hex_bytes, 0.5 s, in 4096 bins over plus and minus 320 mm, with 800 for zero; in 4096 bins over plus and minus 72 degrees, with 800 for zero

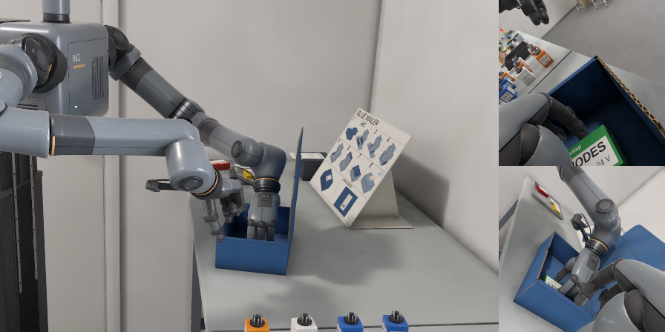R -25 452 1161, 25 95 18, 34 -26 90, 32, tips 16 13 123, 26 79 125, 6 44 75, -13 40 67. L 46 575 1331, 1 100 0, 6 0 100, 29, tips 17 -14 124, 26 -74 125, 6 -45 64, -14 -43 57. Base. Camera 600, 1 27 96, 100 -5 0

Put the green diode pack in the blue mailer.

800800800800800800AAE8008008008008008008008008008008008008007FD804800800800A887F185D80680679F813800800800800800800800800800
